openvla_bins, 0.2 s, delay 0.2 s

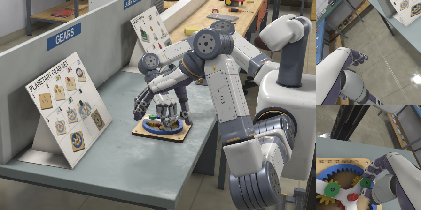R 30 59 1957, -5 92 38, 60 33 -73, 16, tips 15 31 124, 24 62 125, 6 62 125, -9 40 59, -21 39 54. L 16 28 1256, -5 93 37, 96 15 -24, 96, tips 15 12 123, 21 -106 124, 4 -106 125, -13 -107 122, -28 -104 102. Camera 828, 5 -93 -37

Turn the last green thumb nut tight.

128 128 128 124 204 159 4 128 128 128 128 127 127 128 128 128 128 128 128 128 129 127 128 128 128 128 128 128 255 128 128 128 128 128 128 128 128 128 128 128 128 128 128 128
